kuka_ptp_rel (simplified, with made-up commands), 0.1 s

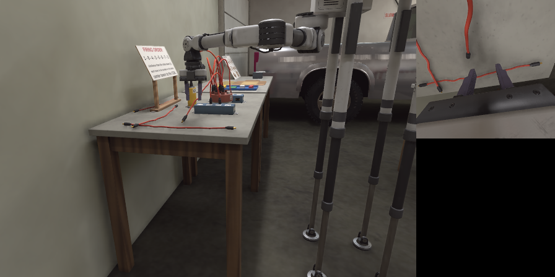R joints -71 92 92 101 -88 -90 58, 720 199 916, -1 9 -100, -100 -4 1, 44. Torso joints 662. Base. Camera 350 1302 1102, 26 -92 -31, -96 -26 -3

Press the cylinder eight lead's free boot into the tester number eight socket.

PTP_REL {A1 1.57, A2 -0.85, A3 0.93, A4 -2.50, A5 1.54, A6 1.25, A7 5.71}
